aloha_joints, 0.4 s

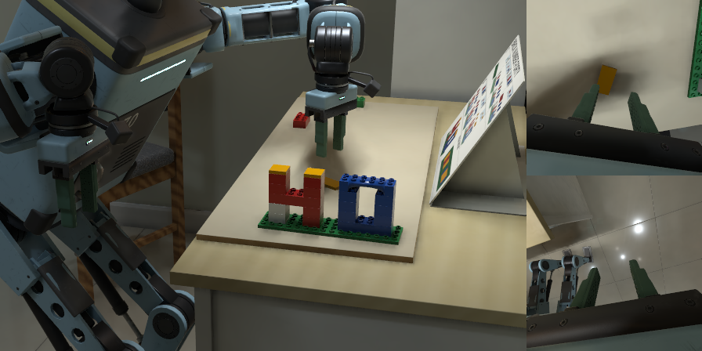R joints 142 102 -85 133 -75 111 -151, 291 -452 957, 0 0 -100, 7 -100 0, 46. L joints 128 41 -91 115 -85 90 -123, 459 159 880, 0 -1 -100, -30 -95 1, 46. Torso joints 328. Base. Camera 956 -1356 1436, -36 86 -36, 92 39 0
[2.228, 0.715, -1.595, 2.012, -1.491, 1.567, -2.149, 0.41, 2.484, 1.783, -1.481, 2.315, -1.316, 1.936, -2.640, 0.42, 0.328, 0.000, 0.000, 0.000]

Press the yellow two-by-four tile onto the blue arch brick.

[2.155, 0.770, -1.633, 2.045, -1.580, 1.519, -2.242, 0.41, 2.484, 1.783, -1.481, 2.315, -1.317, 1.937, -2.640, 0.42, 0.328, 0.000, 0.000, 0.000]
